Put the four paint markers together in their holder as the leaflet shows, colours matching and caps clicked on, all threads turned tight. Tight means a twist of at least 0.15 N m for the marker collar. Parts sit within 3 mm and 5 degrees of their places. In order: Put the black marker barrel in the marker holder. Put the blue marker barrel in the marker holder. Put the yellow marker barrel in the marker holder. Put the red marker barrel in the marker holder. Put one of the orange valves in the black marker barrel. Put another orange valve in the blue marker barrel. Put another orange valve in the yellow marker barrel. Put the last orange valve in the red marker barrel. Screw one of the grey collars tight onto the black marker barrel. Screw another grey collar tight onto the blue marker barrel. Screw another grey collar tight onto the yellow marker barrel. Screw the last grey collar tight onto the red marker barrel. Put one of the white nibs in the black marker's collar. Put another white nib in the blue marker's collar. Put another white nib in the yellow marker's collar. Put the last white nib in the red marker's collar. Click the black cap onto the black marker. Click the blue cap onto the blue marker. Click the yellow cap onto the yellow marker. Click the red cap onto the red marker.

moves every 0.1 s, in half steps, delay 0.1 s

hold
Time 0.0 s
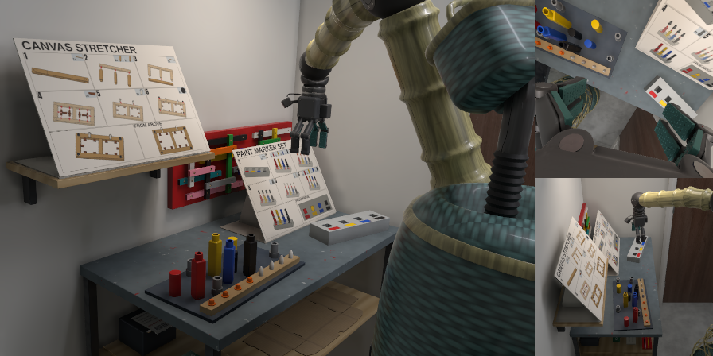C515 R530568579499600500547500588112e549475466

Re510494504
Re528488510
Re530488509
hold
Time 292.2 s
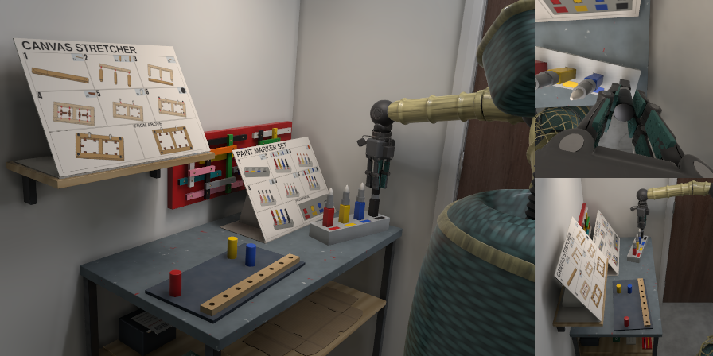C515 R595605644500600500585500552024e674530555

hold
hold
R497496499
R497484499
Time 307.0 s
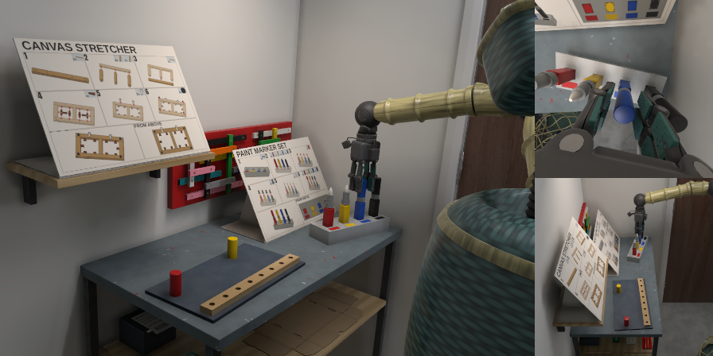C515 R581605634500600500585500552040e668525554

R499468498
R499446498e499488492
R497428497500502500500e497482488
R481432486500504500500e488476487
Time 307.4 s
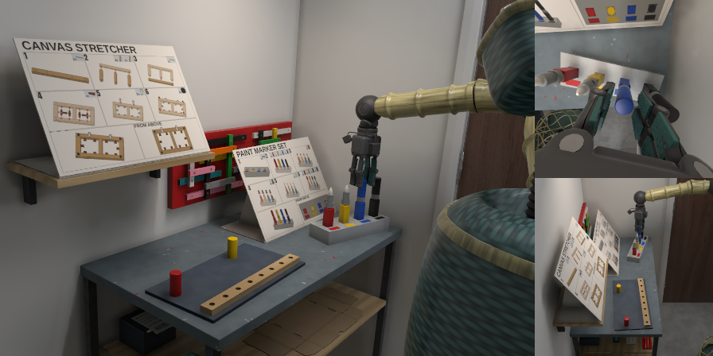C515 R581597634500600500585500552040e668522553

R461450473500506500500e478474489
R437474457500506500500e468474491
R420492442501508502500e459472491
R413506434501508502500e456476492
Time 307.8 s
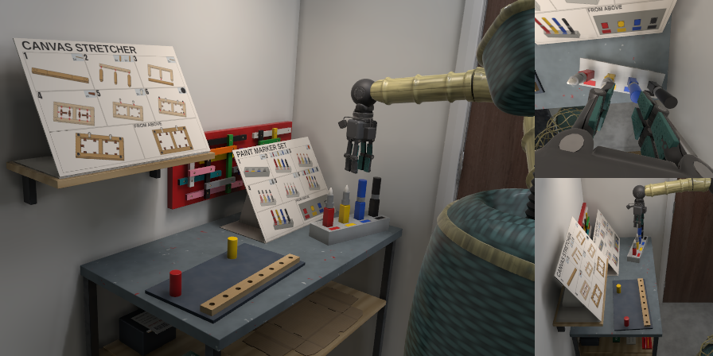C515 R571588627499600500588501548040e662516550

R413514434498508501500e453480496
R414522438498508501500e449482497
R414526438499508503500e447484498
R413524436499508503500e446486496
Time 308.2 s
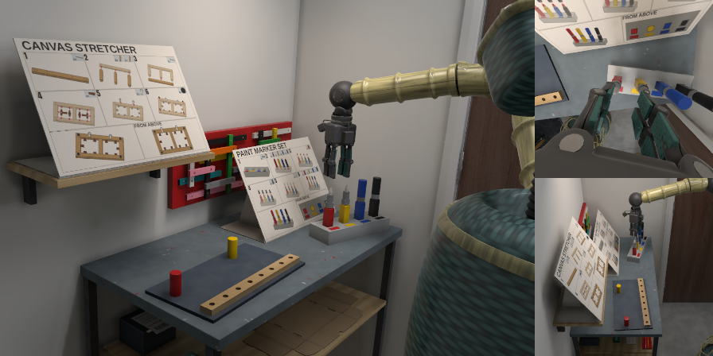C515 R552592614499600500590501543040e650512550

R415524435499508503500e442486496
R414524438499508503500e439486494
R414524438499508503500e437488493
R416526437499508503500e434490492
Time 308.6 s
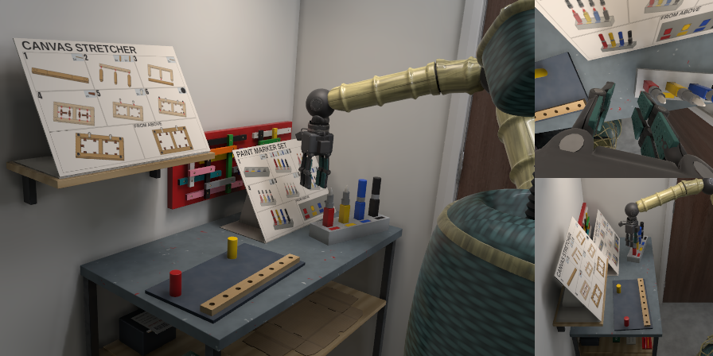C515 R533597601498600499593502537040e636509548

R414524438499508503500e432492491
R414524438499508503500e429494490
R414526438499508503500e428496488
R416526437499508503500e427496485
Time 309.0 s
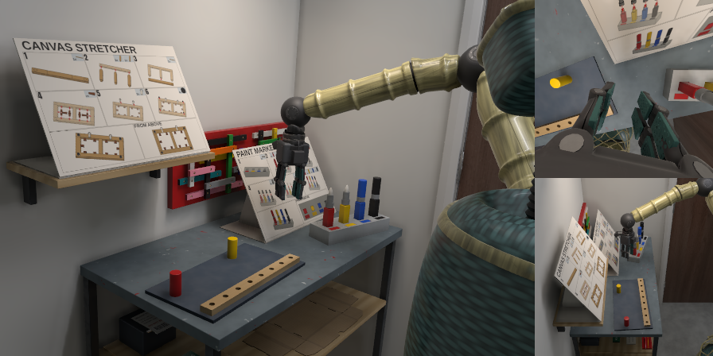C515 R514603587497600499595504531040e620507546

R416524437501508502500e426498483
R414524438501508502500e424502483
R414526438499508503500e423504482
R421530444499508503500e428506482
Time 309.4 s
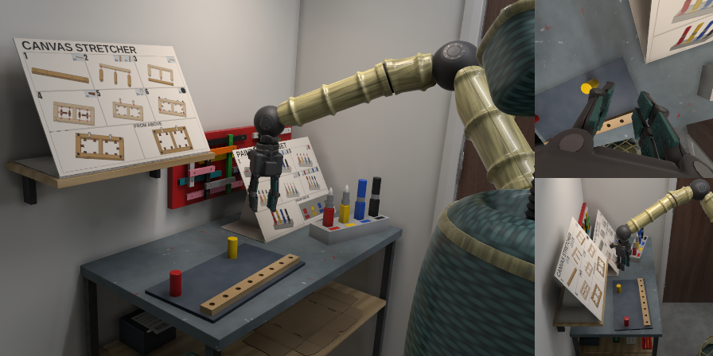C515 R495608574496600499597504525040e603507542

R432536450499508503500e436512485
R453540463
R472544479499504503500
R488534492
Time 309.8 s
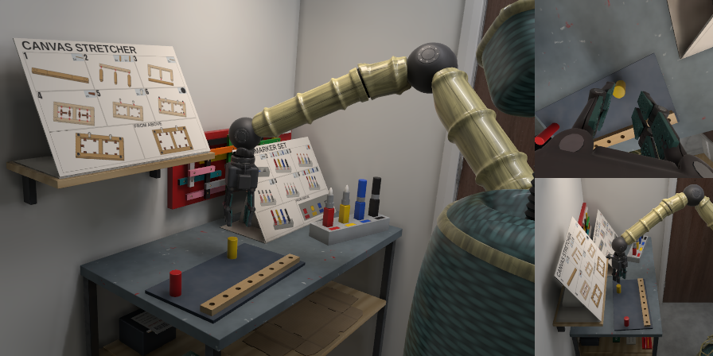C515 R482617565495600499598505521040e591510540

R497522499
R502510499
hold
hold
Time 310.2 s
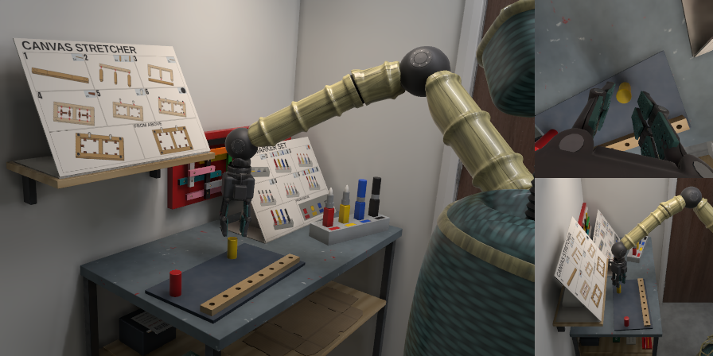C515 R481621564494600498598506520040e590511541

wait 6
R500500500
hold
hold
R498516501
R499532503
R498546501e487520512
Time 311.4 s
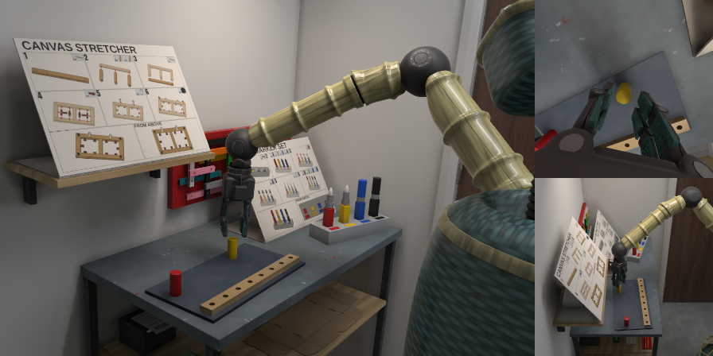C515 R481623564494600498598506520040e589513541

R497548499e486522512
R497538499e488516507
R499522498e493508503
R499508498e496504502
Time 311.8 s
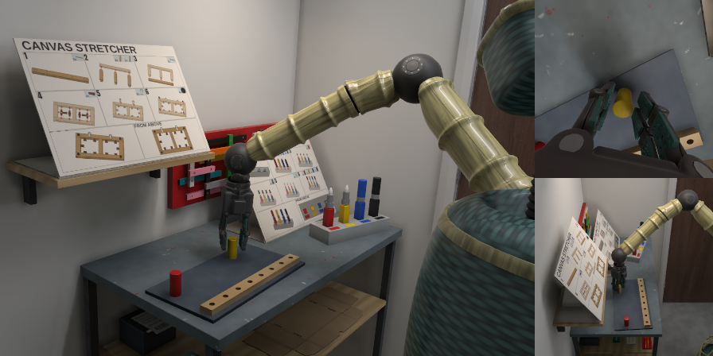C515 R481632565494600498598506520040e587516543

hold
hold
R500500500500500500473
hold
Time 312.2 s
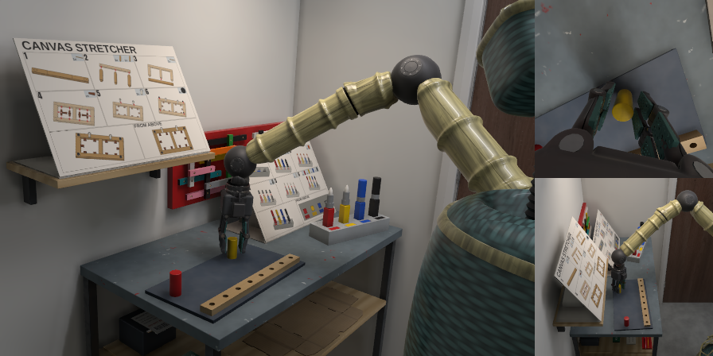C515 R481633565494600498598506520040e586516543

hold
hold
R499500498
hold
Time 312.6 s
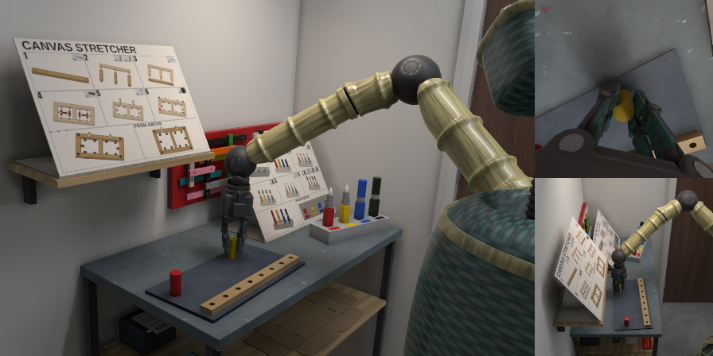C515 R481633565494600498598506520024e586516543

hold
R503486501500498500500
R507470506
R525450518502496499500
R546438533501494497500e557478507
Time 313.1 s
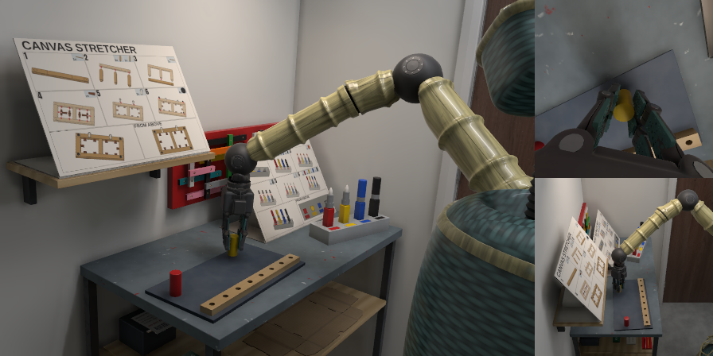C515 R482629566494600499598506521024e590513543

R563438548499492498500e573482515
R573444557499490498500e578486518
R576452560501490497500e578490518
R578454559501490497500e577492514
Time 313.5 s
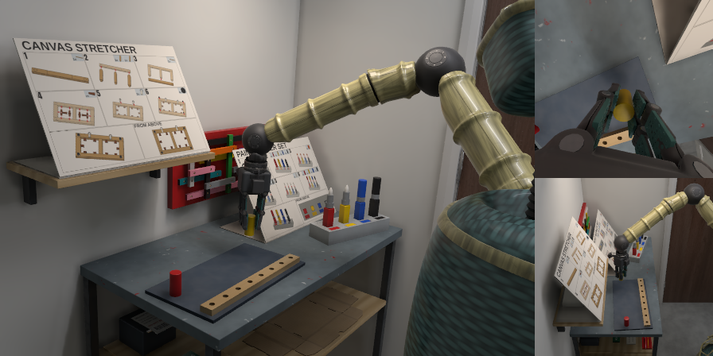C515 R496616576495600499596505527024e607510546

R578456559501492497500e574492511
R578456559501492497500e574496511
R578456559501490497500e573498509
R578456559501490497500e570500508
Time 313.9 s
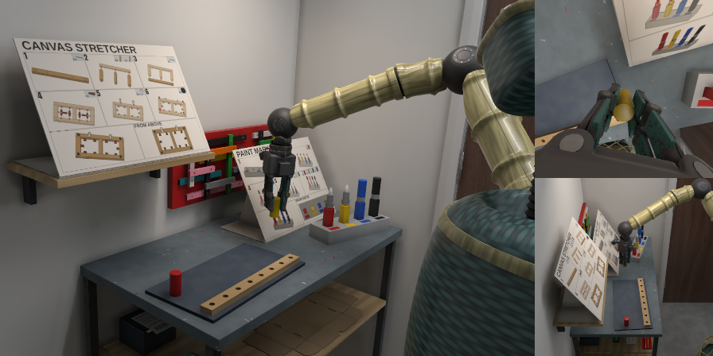C515 R514606589496600499594504534024e624509548

R579454561501492497500e567502505
R579454561501492497500e564504504
R578456559501492497500e560504504
R578456559501490497500e557506503
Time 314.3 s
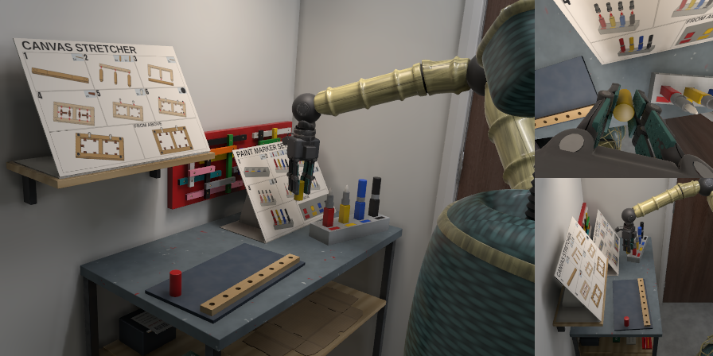C515 R531597602497600499591503540024e639510549

R576454560501490497500e553508502
R578456559501492497500e550508501
R579460561501492497500e546510503
R578464559501492497500e543512504
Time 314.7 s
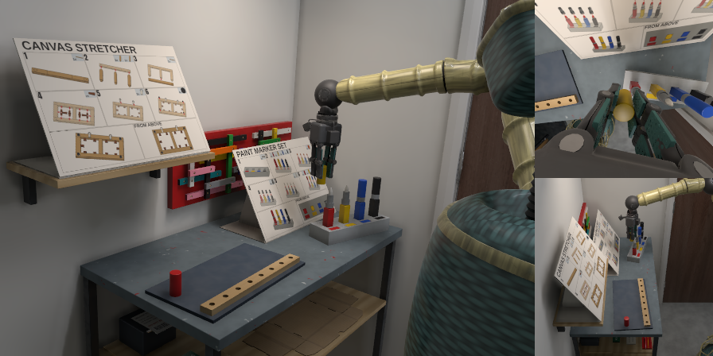C515 R549587614498600500589502546024e651512550

R569478554501492497500e536514505
R559494545501492497500e528514506
R538516530e518516508
R522530517501498497500e510514509
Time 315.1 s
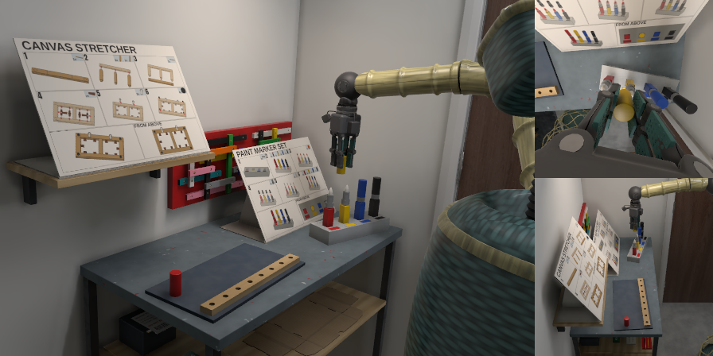C515 R564584625499600500586501552024e658516551

R509530505
R500520500
R498510496
hold
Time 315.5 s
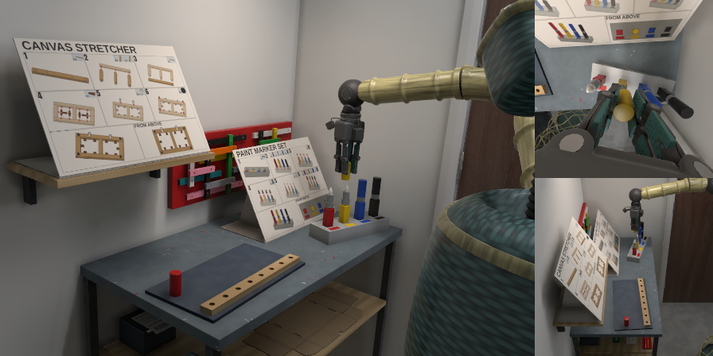C515 R565590627500600500585500552024e658517552

R499500498
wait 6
R499498498
hold
hold
R501504493
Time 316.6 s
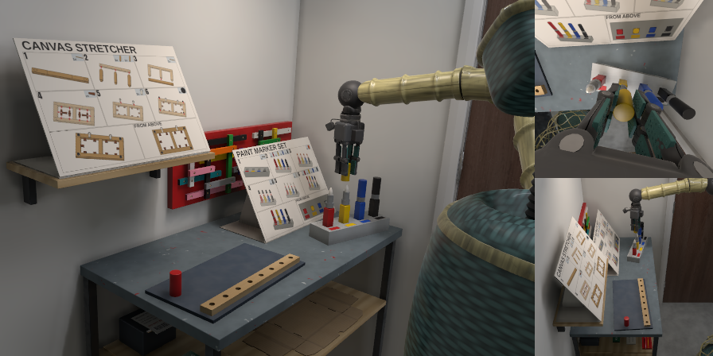C515 R565590627500600500585500552024e658517552

R505512487
R507522486
R506528489
R503532492
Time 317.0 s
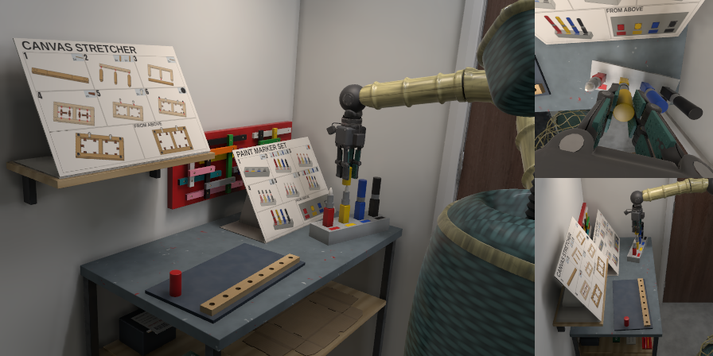C515 R567595624500600500585500552024e660518552

R502530495e507514508
R501522497
R499516498
hold
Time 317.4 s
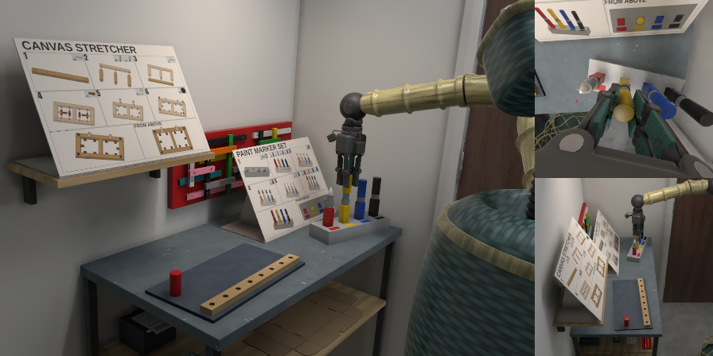C515 R567599624500600500585500552024e661520553

R500512500
hold
hold
R500504500
R499496498
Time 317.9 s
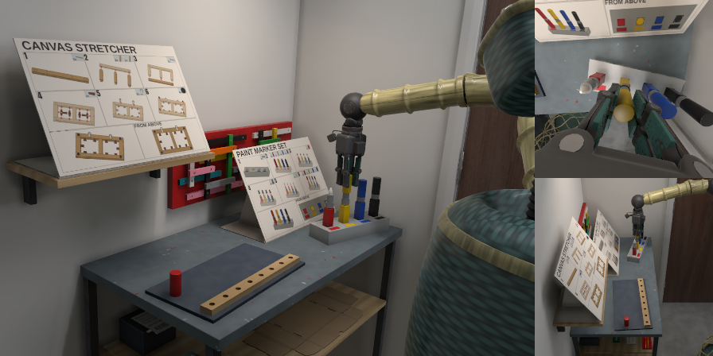C515 R567599624500600501585500552024e661519552

R500494500
R500492500
R500496500
R500502500
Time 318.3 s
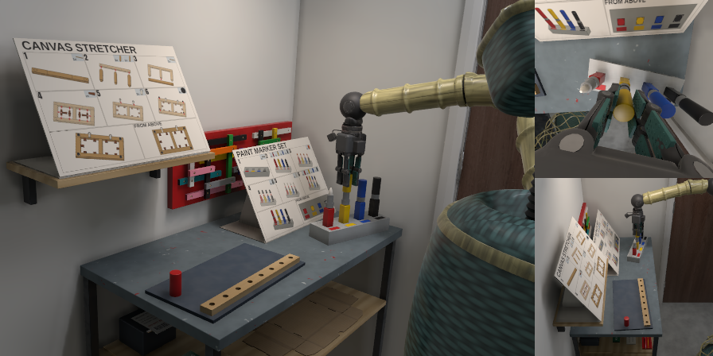C515 R567598624500600500585500552024e661519552

R499508498
R499510498
R499508498
R499506498
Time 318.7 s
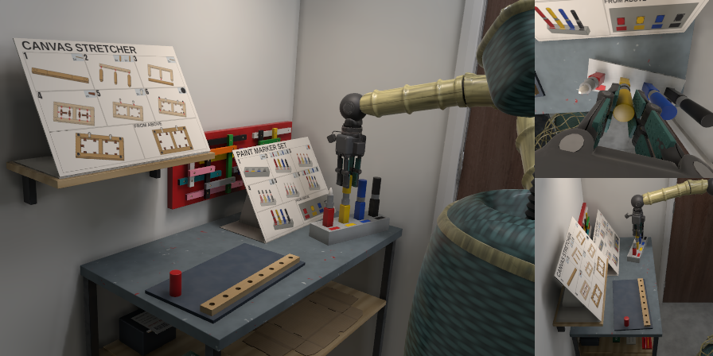C515 R567599624500600500585500552024e661519553

hold
hold
hold
R500510500
R500522500
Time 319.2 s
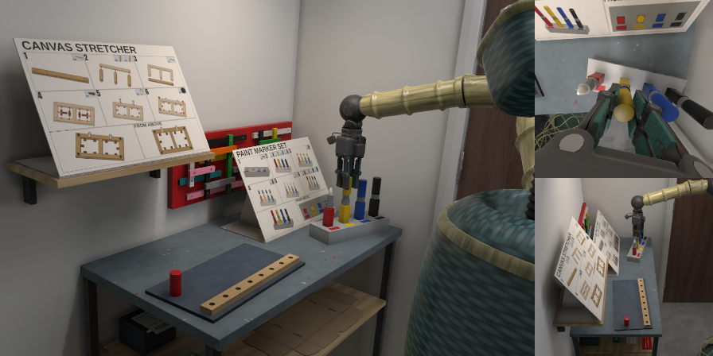C515 R567600624500600500585500552024e661520553

R500532500
R499532498e504514509
R499524498
R500526500500498500500
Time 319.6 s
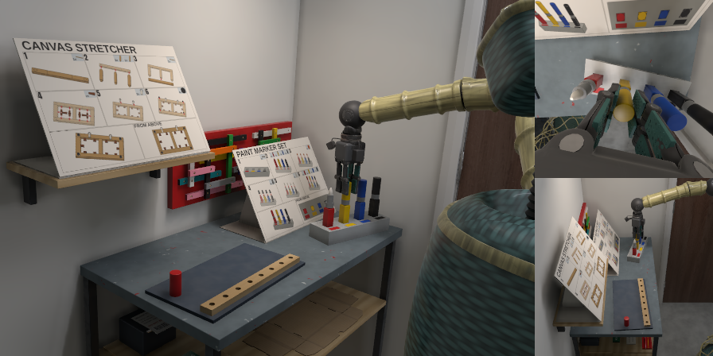C515 R567605624500600501585500552024e661521554

R500520500
R502510499
R502498499
R500488500
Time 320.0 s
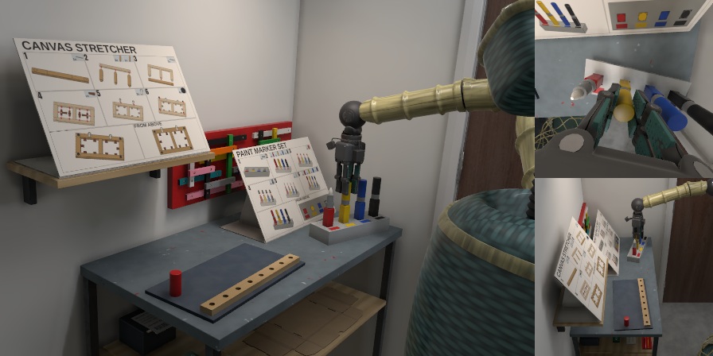C515 R567605624500600501585500553024e661521554

R499482498
R499482498
R499488498
hold
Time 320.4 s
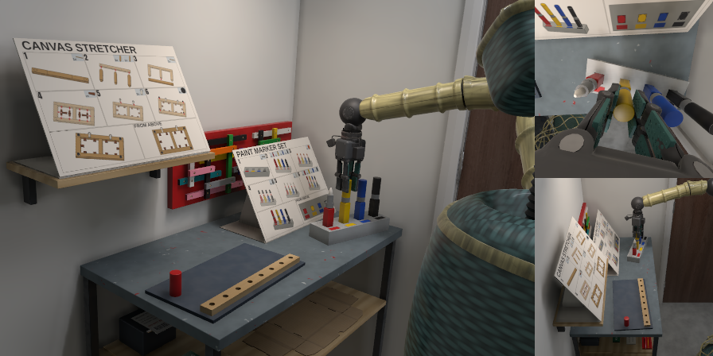C515 R567602624500600500585500553024e661520553

hold
hold
R499506498
R499512498
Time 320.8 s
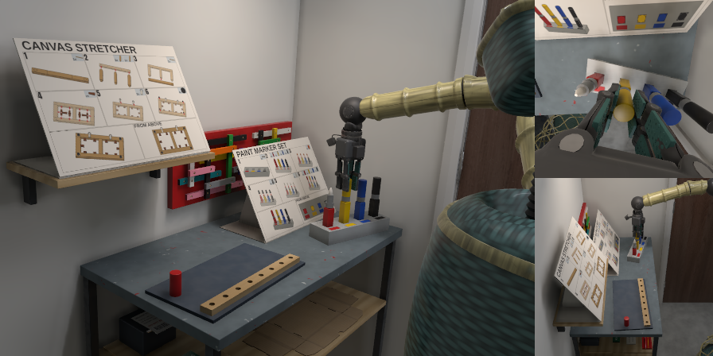C515 R567603624500600500585500553024e661520553

R500514500
R500510500
hold
R499502498500500500516
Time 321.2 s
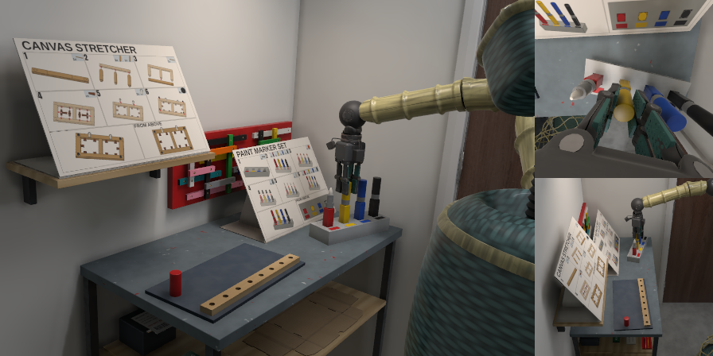C515 R567605624500600500585500553024e661521554

hold
hold
hold
R499496498
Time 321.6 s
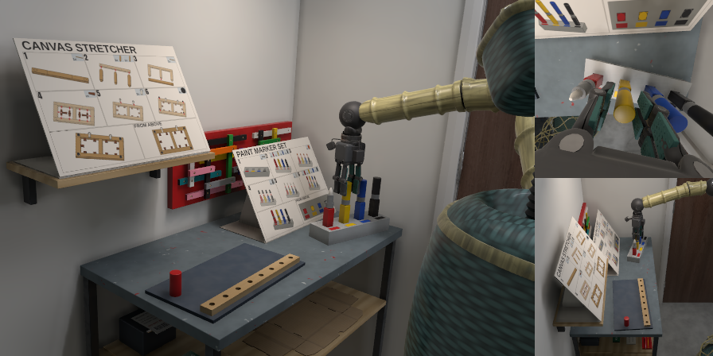C515 R567605624500600500585500553040e661521554

R499484498e504500498
R499468498e505496496
R498446496e500484489
R492432490e496478484
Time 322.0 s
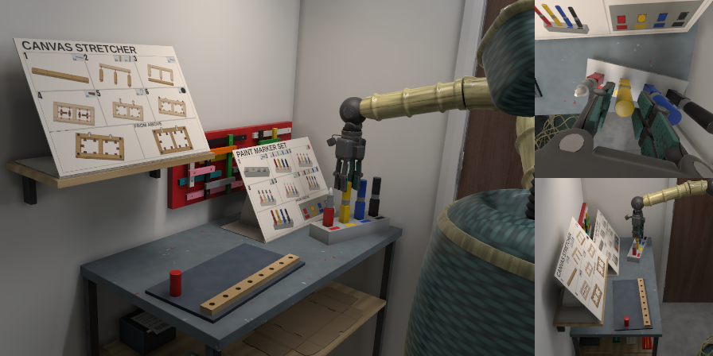C515 R567599624500600500585500553040e661519552

R474446474e488476486
R456470455e478476489
R440494438e470476491
R429508425e462478492
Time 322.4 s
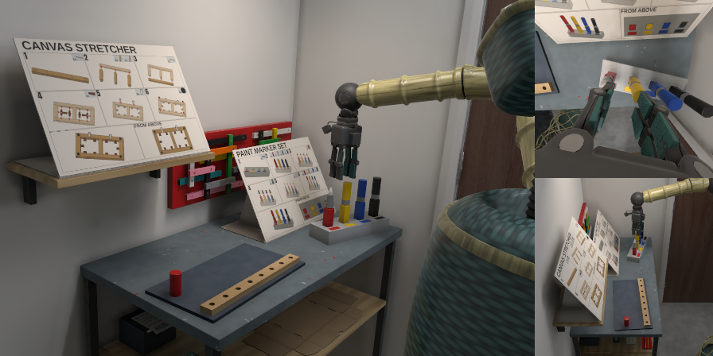C515 R558591615500600500585500553040e657514550

R424514419500498500500e455478490
R424514419e453480491
R424514421e451482492
R424514421498500501503e446480490
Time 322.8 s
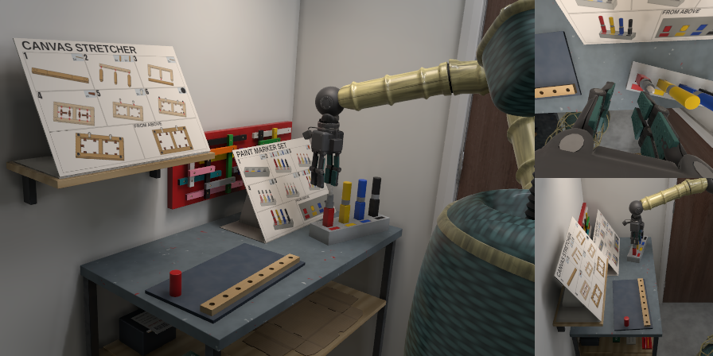C515 R541595598500600501585499553040e647509548

R423516421498498501500e442482489
R423516421e442484489
R424516421e439484488
R424512421e437484484
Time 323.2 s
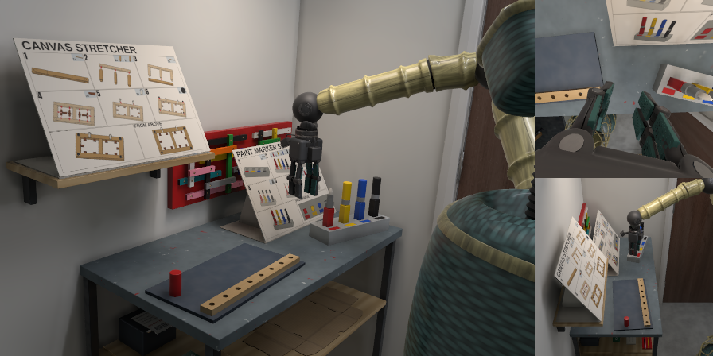C515 R524598581501600500584500554043e633505545

R424514421e435488483
R424516421500498500500e432490482
R425514423e430490481
R424514421e429490479
